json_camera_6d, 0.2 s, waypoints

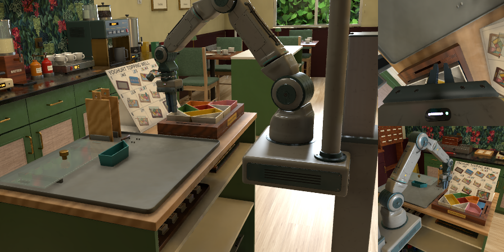R -67 -69 1614, 11 97 22, -70 -8 71, 13. Base. Camera 493, -4 -96 -28
{"arm": {"position": [-0.067, -0.069, 1.614], "rotation": [-0.701, 0.235, -0.674, -0.705, -0.078, 0.705], "gripper": 0.013}, "base": [0.000, 0.000, 0.000]}

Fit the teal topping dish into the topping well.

{"arm": {"position": [-0.100, -0.053, 1.575], "rotation": [-0.656, 0.237, -0.717, -0.746, -0.061, 0.663], "gripper": 0.013}, "base": [0.000, 0.000, 0.000]}
